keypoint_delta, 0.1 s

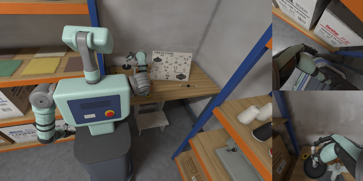R -48 640 1042, -69 72 7, 10 0 99, 7, tips 13 30 103, 27 55 106, 3 43 102. L -471 1152 569, 87 43 25, 50 -81 -32, 81, tips 13 10 103, 18 -89 104, 3 -89 105. Base. Camera 1657, 4 70 71, 100 -6 0

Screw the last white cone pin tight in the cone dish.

R501500514504499450493500496t500488501i494506500m501516503 L500500500 B500500500
